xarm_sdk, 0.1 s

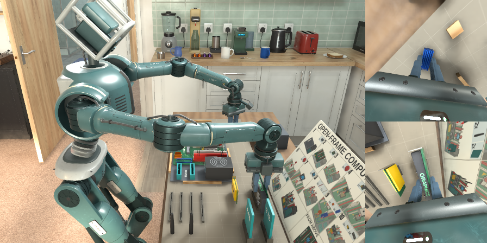R 614 -284 75, 0 0 -100, 100 0 0, 21. L 599 253 35, 1 0 -100, -81 -58 0, 21. Base. Camera 376 -1080 683, -2 91 -42, 100 2 0
right.set_servo_cartesian([614.5, -284.2, 75.3, -179.9, 0.2, 90.0])
right.set_gripper_position(162)
left.set_servo_cartesian([598.7, 252.7, 34.7, -179.7, -0.1, -54.5])
left.set_gripper_position(160)
base.move(0.0, 0.0, 0.0)

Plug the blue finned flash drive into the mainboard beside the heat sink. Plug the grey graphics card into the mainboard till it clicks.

right.set_servo_cartesian([614.4, -284.0, 75.6, -179.9, 0.2, 90.0])
right.set_gripper_position(3)
left.set_servo_cartesian([597.7, 250.9, 48.7, -179.7, -0.1, -53.5])
left.set_gripper_position(0)
